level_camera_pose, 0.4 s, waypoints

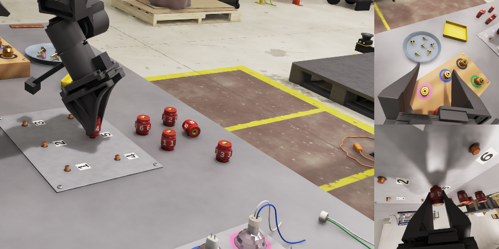R -127 427 913, 54 83 -15, 27 0 96, 27. L -430 345 1326, 78 62 -9, -11 -2 -99, 75. Camera 454, 5 40 91, 99 -12 0
R468607478554583485527500596027 L392586581578562491489498401075

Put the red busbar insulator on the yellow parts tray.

R468607478553583518468500595022
